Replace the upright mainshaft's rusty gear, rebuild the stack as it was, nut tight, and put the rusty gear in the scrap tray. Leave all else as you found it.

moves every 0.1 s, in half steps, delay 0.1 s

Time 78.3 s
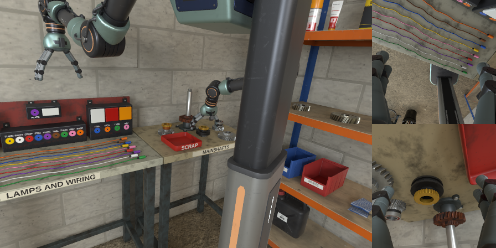C517 R529592541489591540403498477123t500429646i512570647m488569647e597509476 L384527465500600500560500580126t500575645i512426647m488426647e442495417

R471496570501488502500
R471496570501490502500
R471496570503490501500
R470496571503490501500
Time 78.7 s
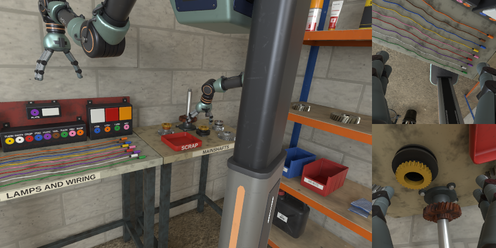C517 R523592555485591539405498469123t500429646i512570647m488569647e592510488 L384527465500600500560500580126t500575645i512426647m488426647e442495417

R471502568501492502500
R471508568501494502500
R470514566501496502500
R470520563500496500500
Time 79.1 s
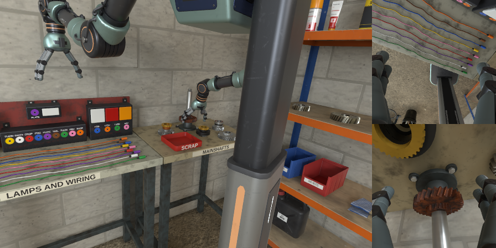C517 R515593573481590539407497463123t500429646i512570647m488569647e582511497 L384527465500600500560500580126t500575645i512426647m488426647e442495417

R472524558
R475522550t500504500i500496500m500497500
R481518537t500512500i500488500m500489500
R488512524m500489500
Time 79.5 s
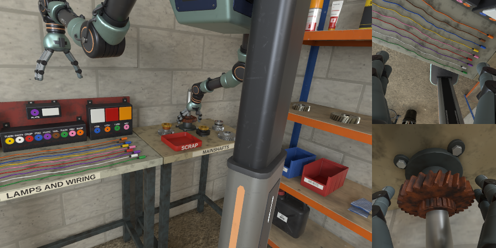C517 R509599585481590538408497462119t500431646i512567647m488567647e567512505 L384527465500600500560500580126t500575645i512426647m488426647e442495417

R494504510t500509500i500489500m500490500
Rt500506500i500489500m500503500
Rt500498500i500489500
Rt500503502i500495501m500491501
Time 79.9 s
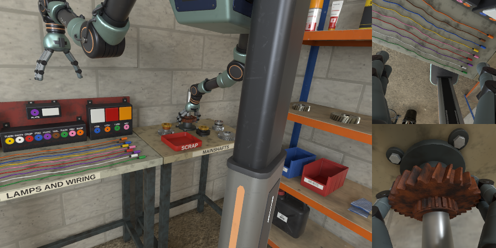C517 R508600588481590538408497462100t500441646i512555647m488562647e561511507 L384527465500600500560500580126t500575645i512426647m488426647e442495417

Rt500516502i500488501m500481501
R502496499t500528501i500481501m500474501
Rm500479501
Rt500528499i500478499m500474500
hold
